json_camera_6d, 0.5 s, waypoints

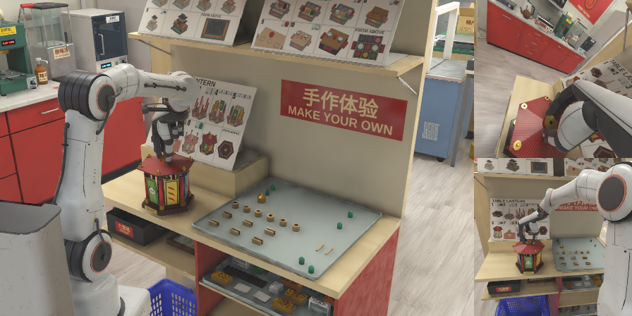R -239 -10 1670, -1 92 39, -43 -36 83, 29, tips 21 38 176, 33 88 178, 8 90 178, -15 61 80, -31 59 73. Base. Camera 831, 0 -92 -39
{"arm": {"position": [-0.239, -0.010, 1.670], "rotation": [-0.902, 0.156, -0.402, -0.431, -0.356, 0.829], "gripper": 0.029, "thumb": [0.021, 0.038, 0.176], "index": [0.033, 0.088, 0.178], "middle": [0.008, 0.090, 0.178], "ring": [-0.015, 0.061, 0.080], "little": [-0.031, 0.059, 0.073]}, "base": [0.000, 0.000, 0.000]}

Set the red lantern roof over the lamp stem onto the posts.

{"arm": {"position": [-0.238, -0.001, 1.673], "rotation": [-0.902, 0.157, -0.401, -0.431, -0.356, 0.829], "gripper": 0.014, "thumb": [0.022, 0.056, 0.171], "index": [0.032, 0.080, 0.175], "middle": [0.009, 0.081, 0.175], "ring": [-0.014, 0.061, 0.079], "little": [-0.030, 0.059, 0.073]}, "base": [0.000, 0.000, 0.000]}
